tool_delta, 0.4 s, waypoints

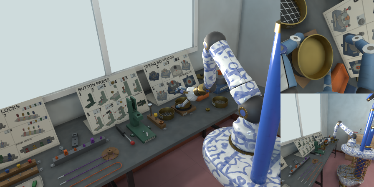R 186 751 1280, -57 58 59, 43 -40 81, 104, tips 0 -65 146, 46 27 147, -53 33 146. Base. Camera 828, -5 47 88, 99 11 0

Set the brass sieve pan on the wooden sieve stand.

R496498500497506500485t500506500i500500499m507492500 B500500500
